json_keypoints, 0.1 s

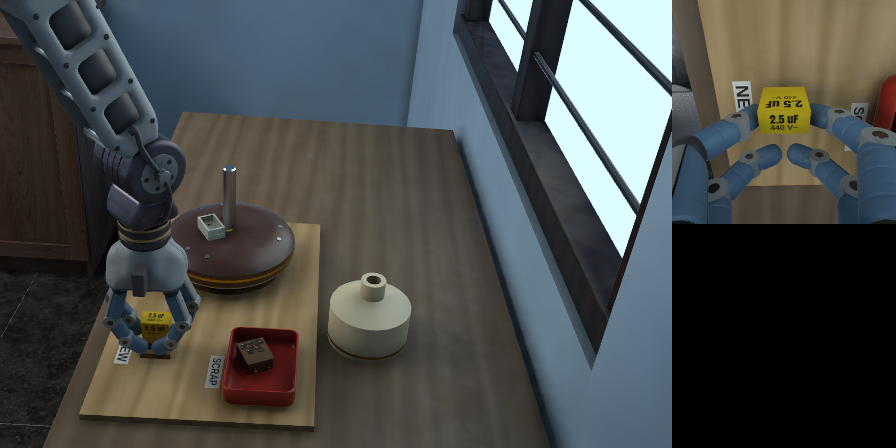R 590 303 871, 0 1 -100, 100 -1 0, 31, tips 19 -23 147, 18 24 146, -18 10 143, -18 -10 142. Camera 766 -454 1523, 5 85 -53, 100 -1 7
{"arm": {"points": [589.7, 302.6, 991.0, 564.7, 303.4, 870.9, 615.7, 303.2, 871.1], "thumb": [19.0, -22.7, 146.5], "index": [18.4, 24.2, 146.4], "middle": [-18.4, 9.7, 142.7], "ring": [-18.4, -9.7, 142.4]}}

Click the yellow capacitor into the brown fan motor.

{"arm": {"points": [590.0, 303.5, 1007.0, 573.1, 304.4, 886.9, 607.8, 304.0, 887.0], "thumb": [18.0, 6.3, 133.5], "index": [18.4, -15.8, 126.4], "middle": [-18.4, -15.3, 128.7], "ring": [-18.4, 14.3, 128.4]}}
